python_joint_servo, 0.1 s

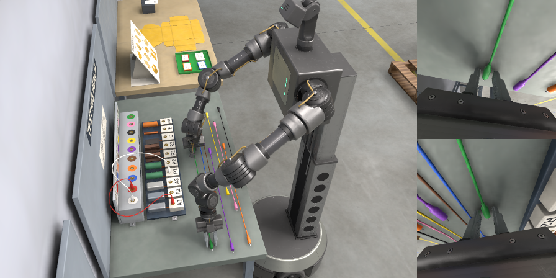R joints 67 -5 -129 50 -71 -8 -115, 504 -183 17, 0 -44 -90, 100 1 0, 25. L joints 67 25 -123 65 -63 -20 -130, 496 407 16, -1 44 -90, -100 -1 1, 26. Torso joints 913. Base. Camera 620 1331 1494, -10 -73 -68, -99 15 -2
right.servo_j([1.161, -0.091, -2.253, 0.875, -1.236, -0.144, -2.002])
right.gripper.move(0.025)
left.servo_j([1.177, 0.433, -2.148, 1.133, -1.104, -0.348, -2.273])
left.gripper.move(0.026)
torso.move(0.913)
base.move(0.000, 0.000, 0.000)

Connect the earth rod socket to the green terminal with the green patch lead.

right.servo_j([1.159, -0.091, -2.254, 0.874, -1.232, -0.146, -2.003])
right.gripper.move(0.003)
left.servo_j([1.176, 0.434, -2.148, 1.133, -1.102, -0.349, -2.273])
left.gripper.move(0.001)
